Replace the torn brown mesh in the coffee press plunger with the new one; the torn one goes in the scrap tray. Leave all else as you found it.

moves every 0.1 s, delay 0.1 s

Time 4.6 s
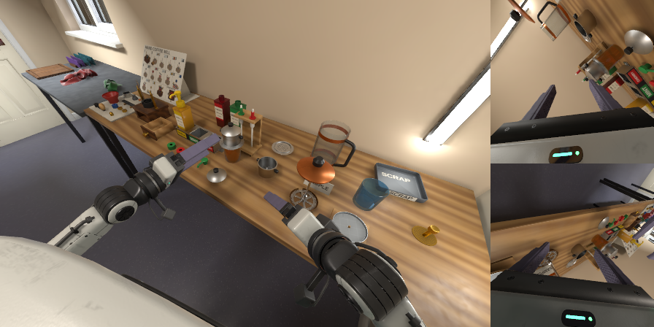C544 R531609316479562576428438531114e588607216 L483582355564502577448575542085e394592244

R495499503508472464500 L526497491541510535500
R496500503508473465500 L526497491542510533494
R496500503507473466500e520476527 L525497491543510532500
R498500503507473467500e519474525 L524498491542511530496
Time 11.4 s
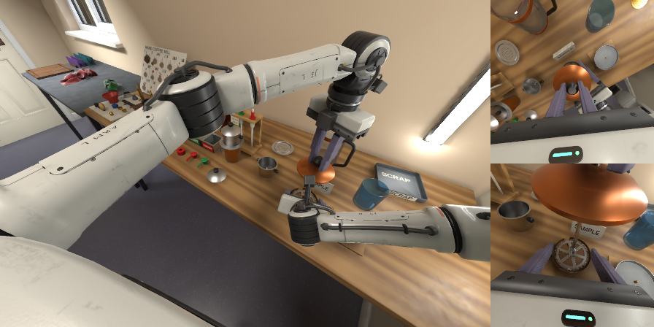C544 R557628340531564570592500460094e597549269 L556587338500600500559500419029e486531316

L500500500500444499500
L501500500500445500500e501504499
L501499500500445500500
L501500500500445499500
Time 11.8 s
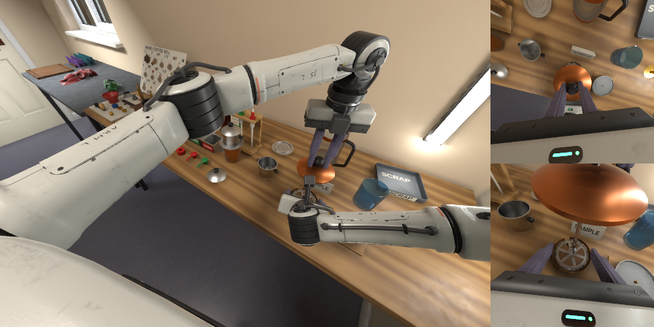C544 R557628340531564570592500460094e597549268 L556587338500600500599500489029e486532316

L500500500500445499500
L500500500500445499500
L501500500500448500510
L501500500500467500500
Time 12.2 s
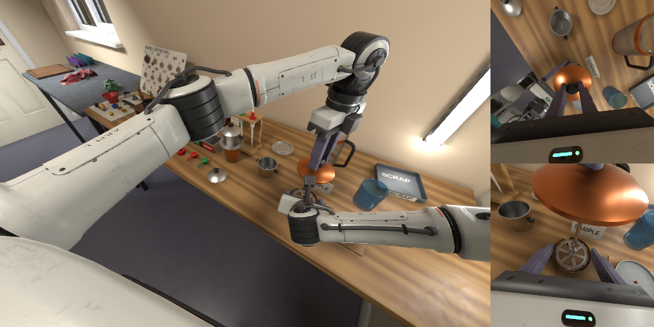C544 R557628340531564570592500460094e597549269 L556587338500600500575500566029e486533316

hold
L499500501
L499500501500504500500
L500500501500523500500
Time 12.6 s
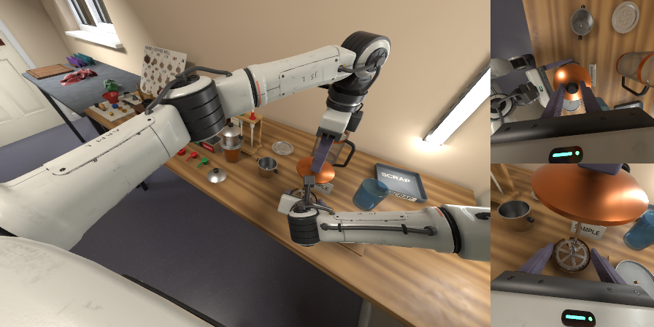C544 R557628340531564570592499460094e597549269 L556587338500600500553500585039e486533316

L500500500500544500500
L500500500500554500500
L500500501500555500500
L500500501500555500500
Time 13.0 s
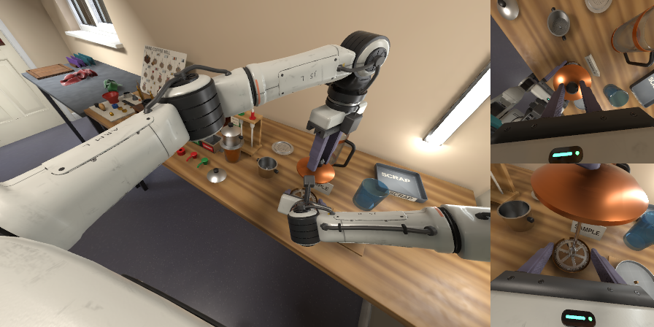C544 R557628340531564570592499460094e597549269 L556587338500600500589500545039e486532316

L501501500500555500500
L501501500500556500500
L500500500500556500500
L500500500500555500500
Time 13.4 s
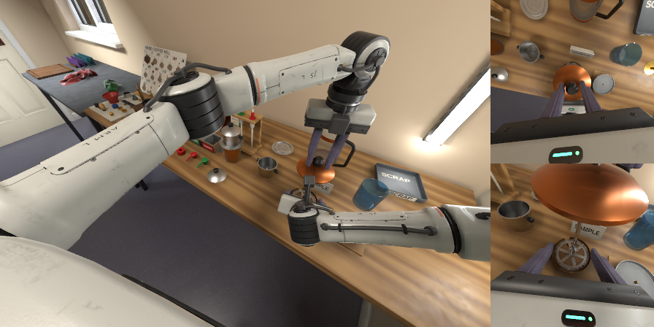C544 R557628340531564570592499460094e597549269 L556587338500600500593500464039e486532316

L500500501500555500500
L500500500500555500500
L500500500500555500500
L500500500500556500500
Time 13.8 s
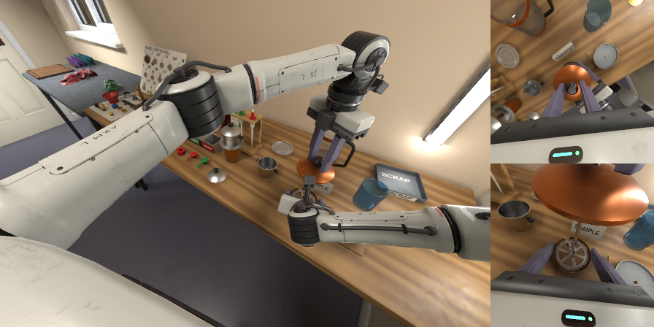C544 R557628340531564570592499460094e597549269 L556587338500600500537500407039e485531316

L500500501499556500500
L500500501499555500500
L500500500500555500500
L500500500500555500500
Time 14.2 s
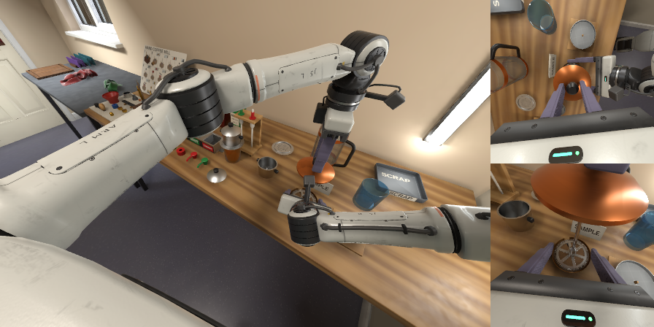C544 R557628340531564570592499460094e597549269 L556587338500600500456500410039e485531316

L500500500500555500500
L501500500500556500500
L500501500500556500500
L500501500500555500500
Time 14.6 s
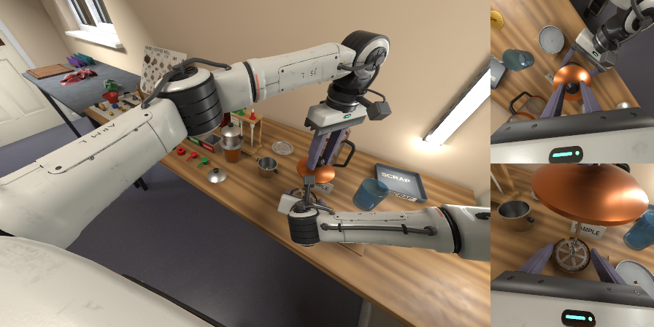C544 R557628340531564570592499460094e597549269 L556587338500600500404500472039e485530316

L500500501500551500476
L500500501500534500500
L500500500500515500500
hold
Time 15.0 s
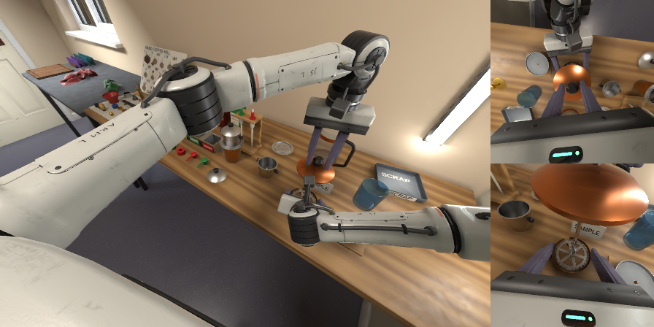C544 R557628340531564570592499460094e597549269 L556587338500600500408500540039e485530316

hold
hold
hold
L501500500500477500500e501504499
L501500500500453500500
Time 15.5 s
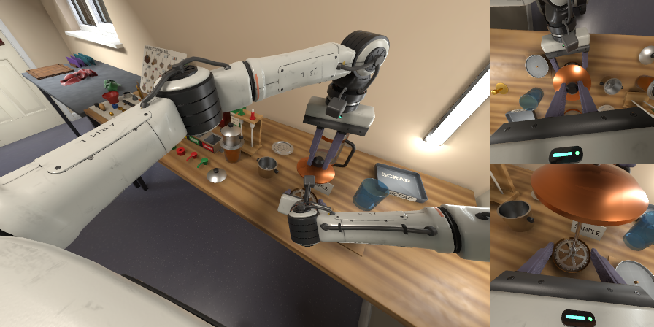C544 R557628340531564570592499460094e597549269 L556587338500600500408500539029e485530316

L501500500500445500500
L500500500500445500500
L500500500500444500500
L500500500500444500500
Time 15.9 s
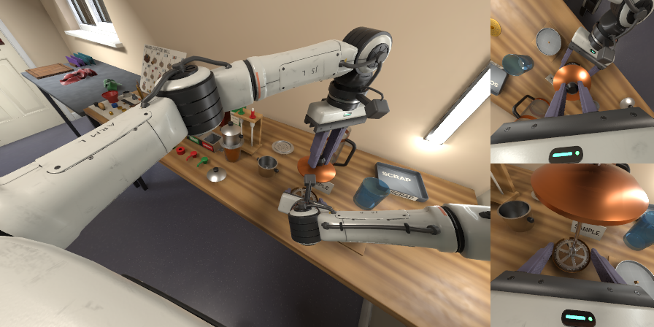C544 R557627340531564570592500460094e598549269 L556586338500600500408500460029e486530316

L501500500500444500500
L501500500500445500500
L500500500500445500500
L500500500500444500500
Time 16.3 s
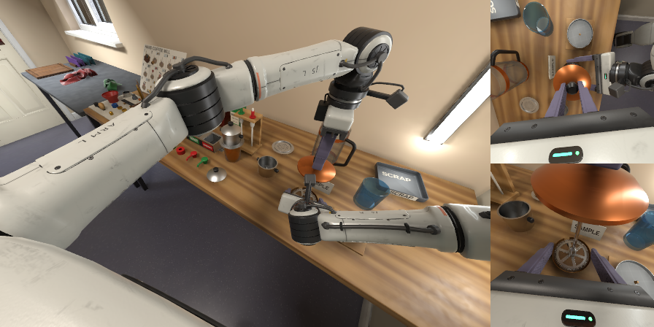C544 R557627340531564570592500460094e598549269 L556586338500600500468500405029e486530316

L500500500500444500500
L501500500500444500500
L501500500500444500500e501503500
L501500500500445500500
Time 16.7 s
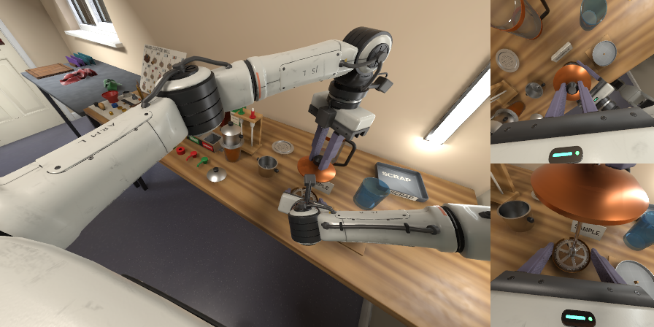C544 R557627340531564570592500460094e598549269 L556586338500600500549500413029e486530316

L500500500500445499500
L500500500500444499500
L500500500500444500500
L501500500500444500500
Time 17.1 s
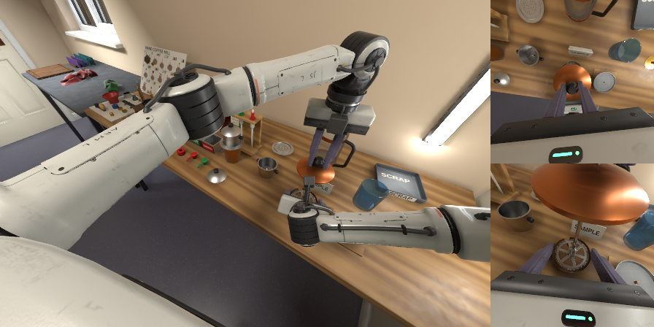C544 R557629340531564570592500460094e597550269 L556587338500600500598500478029e486532316

L501500500500445500500
L500500500500445500500
L500500500500444500500
L500500500500448500510
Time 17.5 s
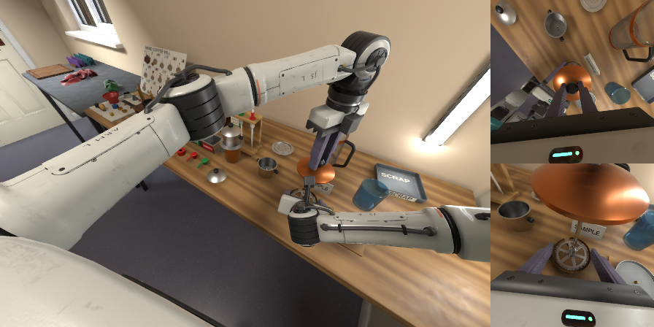C544 R557629340531564570592500460094e597550269 L556587338500600500582500557029e486532316

L500500500500467500500
hold
hold
hold
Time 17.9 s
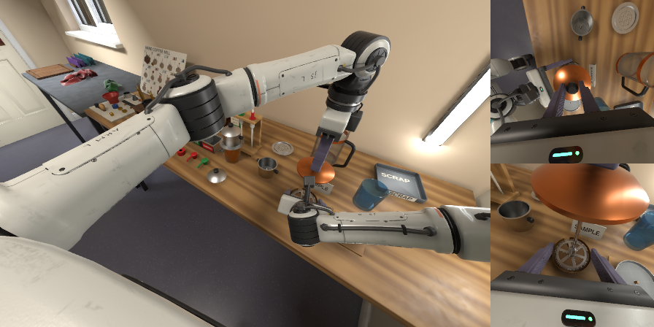C544 R557629340531564570592499460094e597550269 L556587338500600500553500585039e486533316

hold
L500501501500504500500
L500501501500523500500
L500500501500543500500
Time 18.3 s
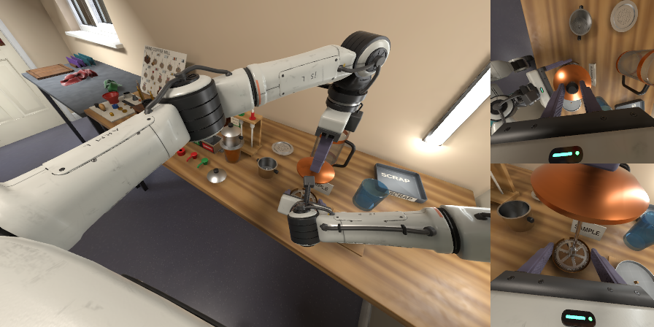C544 R557629340531564570592499460094e597550269 L556587338500600500559500581039e486533316

L500500500500553500500
L500500500500555500500
L501500500500556500500
L501500500500556500500e502501500
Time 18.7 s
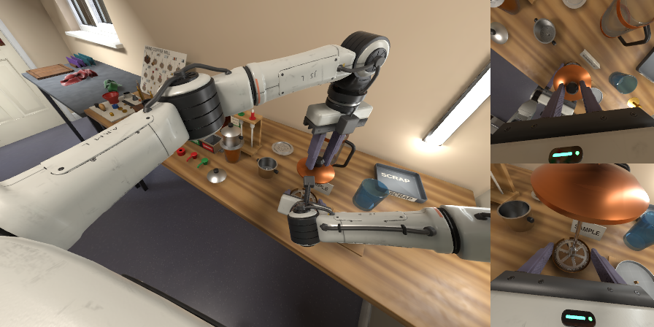C544 R557629340531564570592499460094e597550269 L556587338500600500599500516039e486532316

L500500500499555500500
L500501500499555500500
L500501501500555500500
L500500501500556500500
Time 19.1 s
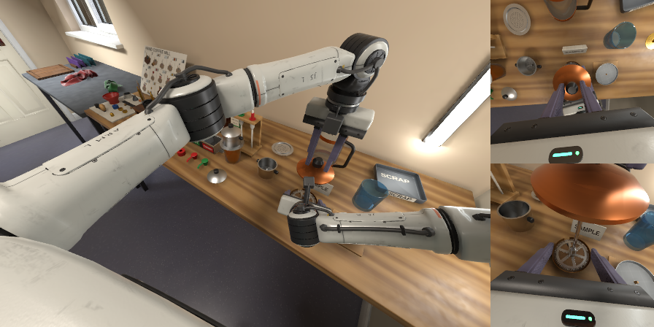C544 R557629340531564570592499460094e597550269 L556588338500600500578500438039e486533316

L500500500500556500500
L500500500500555499500
L500500501500555500500
L500500501500555500500
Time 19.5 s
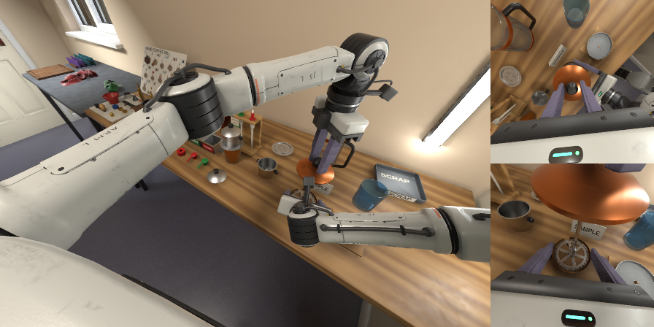C544 R557629340531564570592499460094e597550269 L556588338500600500507500400039e485532316

L501500500500555500500
L500500500500556500500
L500500500500556500500
L500500500500555500500
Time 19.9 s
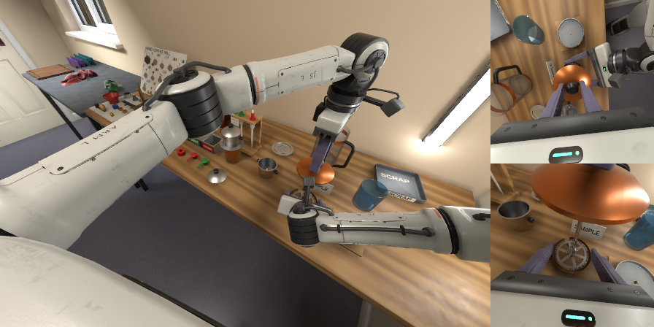C544 R557629340531564570592499460094e597550269 L556588338500600500431500428039e485531316

L500500500500555500500e502502500
L500501500500555501500
L500501500500555501500
L500500500500552500476
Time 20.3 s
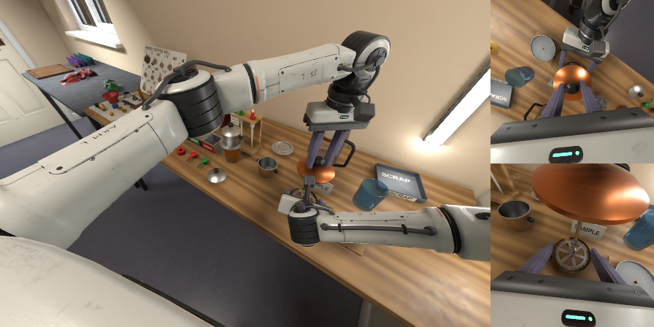C544 R557628340531564570592499460094e597549269 L556587338500600500400500502039e485531316

L500500501500534500500
L500500501500514500500
L500500500500504500500
hold
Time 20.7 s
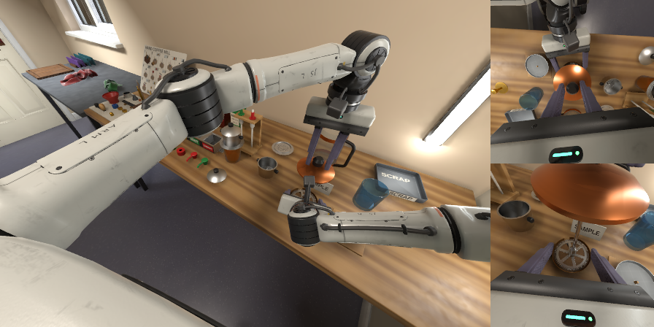C544 R557629340531564570592499460094e597549269 L556587338500600500410500543032e485531316

hold
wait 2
L501500500500477500500
L501500500500453500500
L501500500500445500500
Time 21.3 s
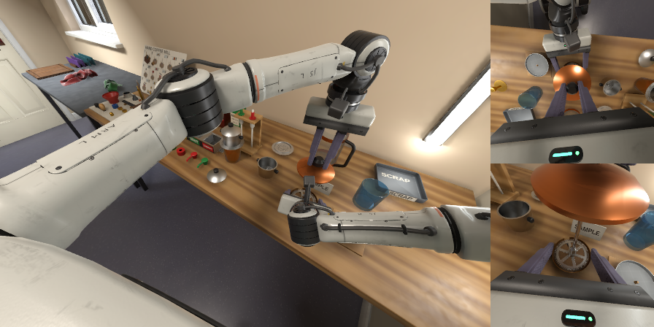C544 R557629340531564570592500460094e597549269 L556587338500600500405500531029e485531316

L500500500500445500500
L500500500500444500500
L500500500500444500500
L500500500500444500500
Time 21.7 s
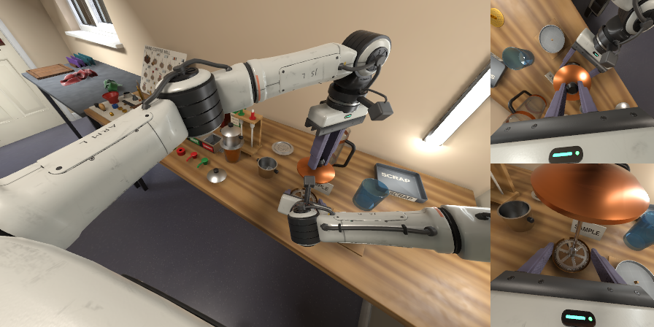C544 R557628340531564570592500460094e597549269 L556587338500600500413500450029e486531316

L500500500500445500500
L500500500500445500500
L500500500500444500500
L501500500500444500500e500506499
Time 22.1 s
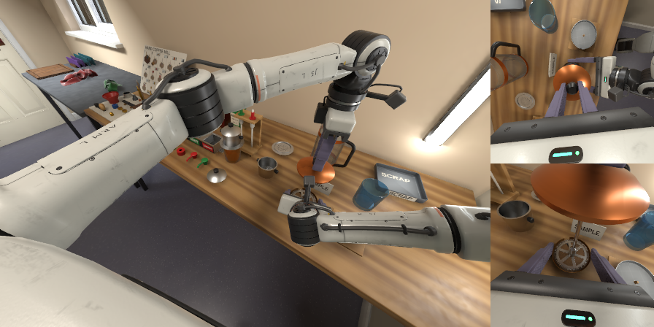C544 R557629340531564570592500460094e597549269 L556587338500600500478500402029e486531316

L501500500500444500500
L501500500500445500500
L500500500500445499500
L500500500500444499500
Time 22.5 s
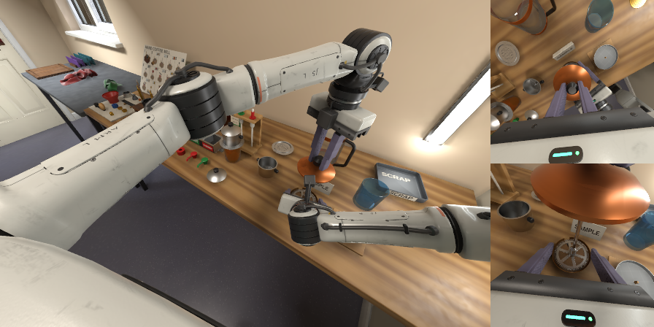C544 R557628340531564570592500460094e598549268 L556586338500600500558500418029e486532315

L500500500500444500500
L501500500500444500500
L500500500500444500500
L500500500500445500500
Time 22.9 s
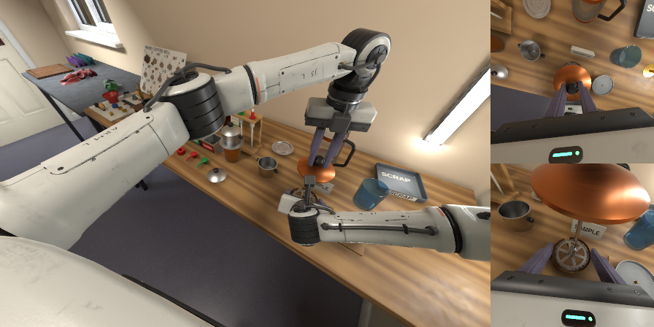C544 R557628340531564570592500460094e597549269 L556586338500600500599500488029e486532316

L500500500500445500500
L501500500500444500500
L501500500500448500510
L501500500500468500500
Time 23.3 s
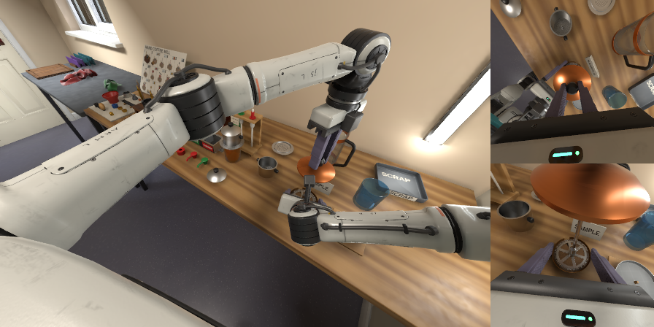C544 R557628340531564570592500460094e597549269 L556586338500600500575500566029e486532316

L500501500500488500500
hold
hold
L500500501
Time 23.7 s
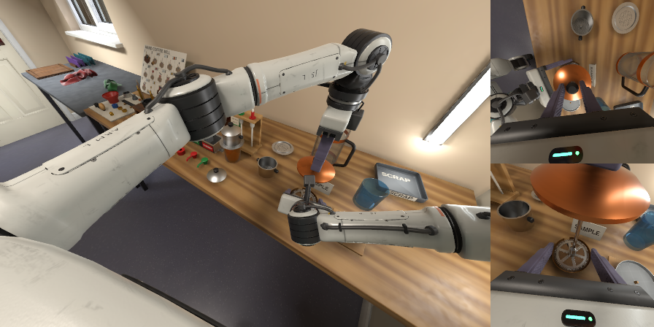C544 R557628340531564570592499460094e597549269 L556586338500600500553500585039e486532316

L500500501500504500500
L500500500500523500500
L500500500500544500500
L500500500500554500500
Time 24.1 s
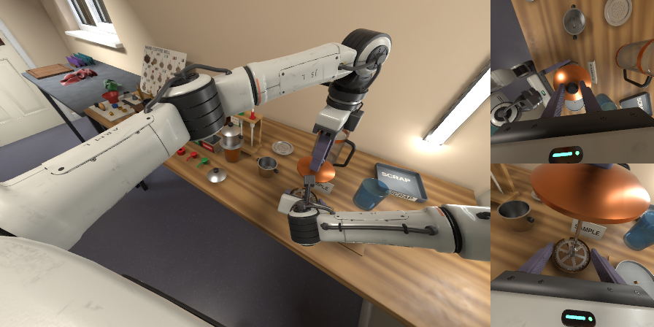C544 R557628340531564570592499460094e597549269 L556586338500600500571500570039e486532316

L500500501500555500500
L500500501500555500500
L500500500500555500500
L501500500500556500500
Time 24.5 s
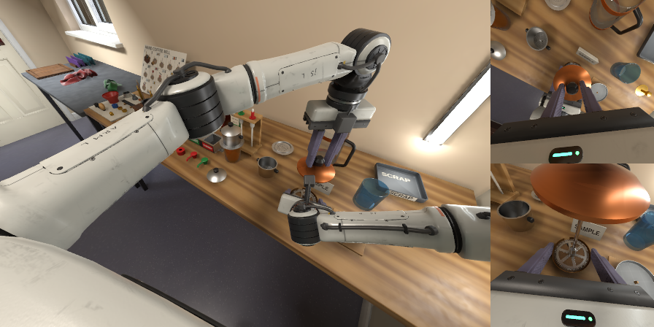C544 R557628340531564570592499460094e597549269 L556586338500600500600500495039e486532316

L501500500500556500500
L500500500500555500500
L500500501500555500500
L500500501500556500500
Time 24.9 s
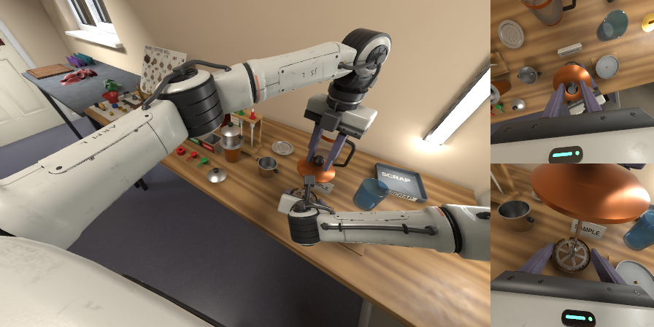C544 R557628340531564570592499460094e597549269 L556586338500600500564500423039e485531316

L501501500500556500500
L500501500499555500500
L500500500499555500500
L500500500500555500500
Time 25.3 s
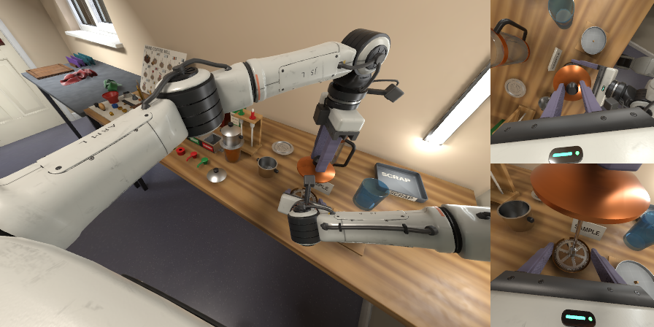C544 R557628340531564570592499460094e597549269 L556586338500600500486500401039e486531316

L500500500500555500500
L500500501500555500500
L500501500500556500500
L500501500500556500500
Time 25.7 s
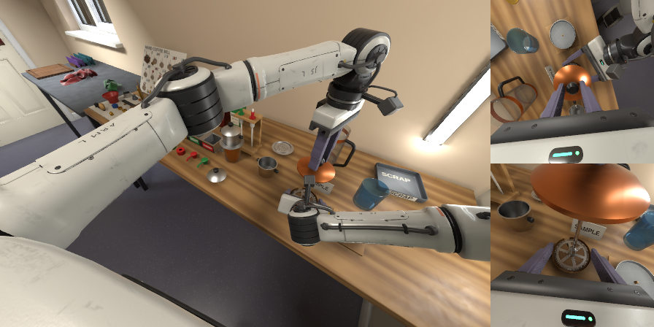C544 R557628340531564570592499460094e597549269 L556586338500600500418500443039e486530316

L500500500500555500500
L500500501500555500500
L500500500500552500476
L500500500500534500500
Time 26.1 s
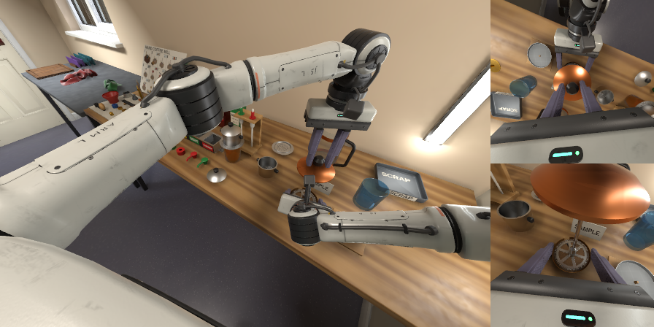C544 R557628340531564570592499460094e597549269 L556586338500600500403500522039e485530316

L500500500500514500500
hold
hold
L501500500500500500500
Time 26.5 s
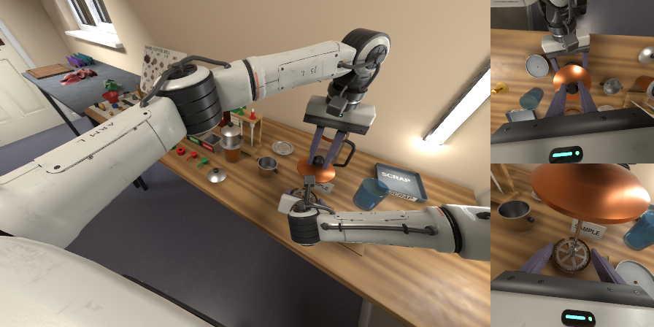C544 R557628340531564570592500460094e597549269 L556586338500600500410500543029e485530316

hold
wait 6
L501500500500477500500
L501500500500454500500
L501500500500445500500
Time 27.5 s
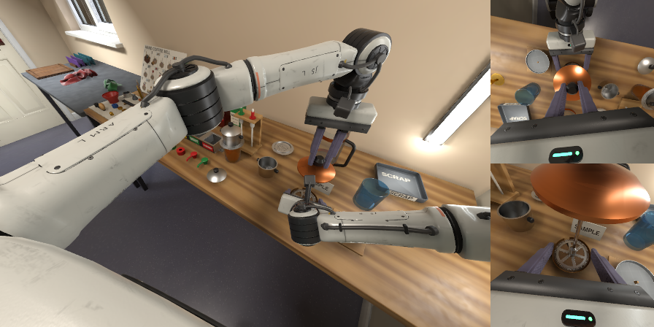C544 R557628340531564570592500460094e598549269 L556586338500600500402500520029e486530316

L501501500500445500500e501503500
L501501500500444500500
L500501500500444500500
L500501500500445500500
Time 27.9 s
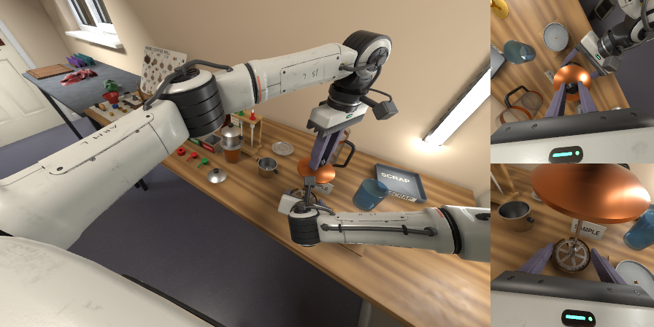C544 R557629340531564570592500460094e597550268 L557587338500600500419500441029e486531316

L500501500500445500500
L500500500500444500500
L500500500500444500500
L500501500500444500500
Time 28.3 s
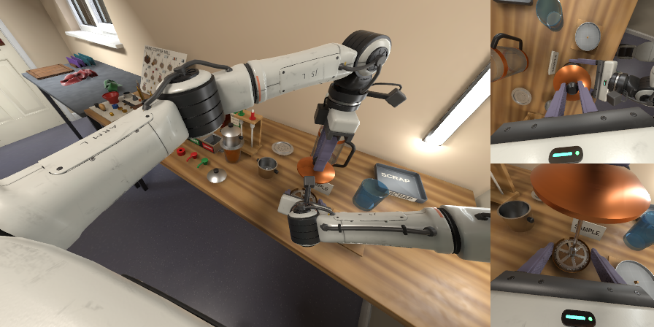C544 R557629340531564570592500460094e597550269 L556587338500600500489500401029e486531316

L501500500500444500500
L501500500500445500500
L501500500500445500500e500505499
L500501500500444499500
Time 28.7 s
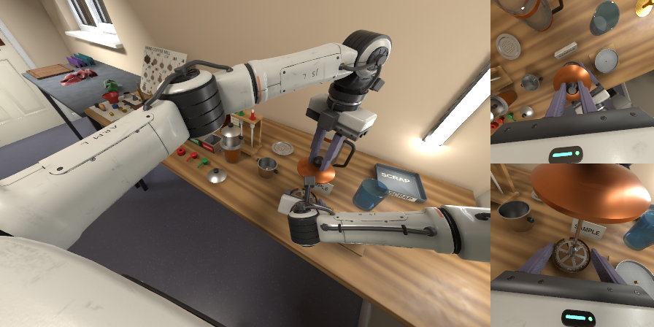C544 R557629340531564570592500460094e597550269 L557586338500600500566501425029e486531315

L500501500500444499500
L501501500500444500500
L501500499500445500500
L501500499500445500500
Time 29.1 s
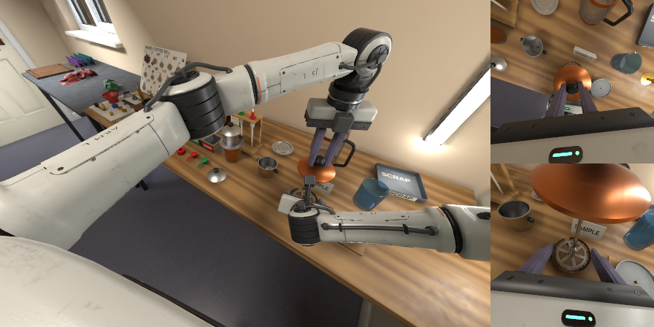C544 R557628340531564570592500460094e598549269 L557586338500600500600500499029e486532316

L501501500500444499500
L501501500500444499500
L501501500500448499510
L501501500500468500500
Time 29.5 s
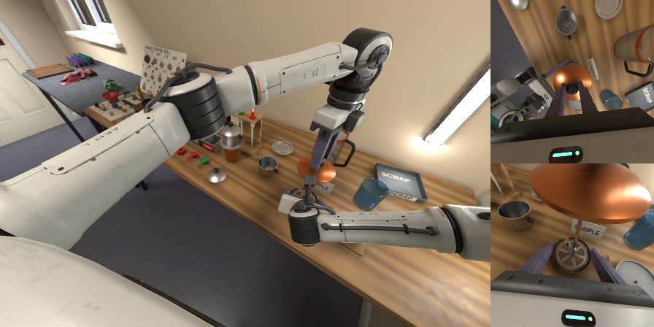C544 R557628340531564570592500460094e598549268 L557586338500600500569500573029e486532316

L501501501500489500500
hold
L499501501500500500500
hold
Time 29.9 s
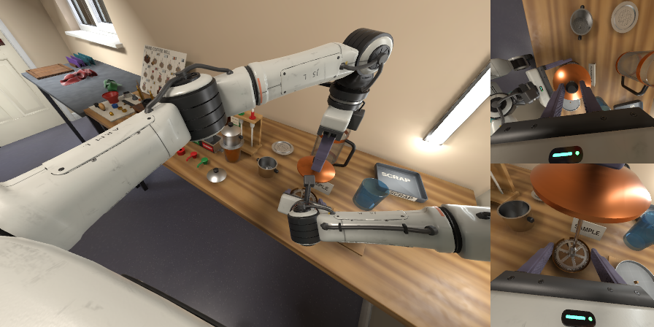C544 R557628340531564570592499460094e597549269 L557586338500600500554500584039e486532315

L500500500500504500500
L500500500500523500500
L500500501500544500500
L500500501500553500500
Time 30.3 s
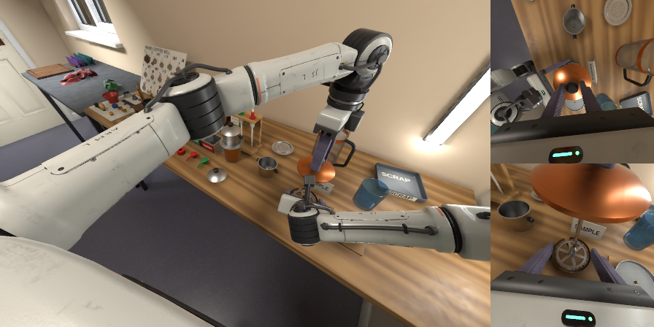C544 R557628340531564570592499460094e597549269 L557586338500600500572500570039e486532316

L500500500500555500500
L500500500500556500500
L501500500500556500500
L501500500500555500500
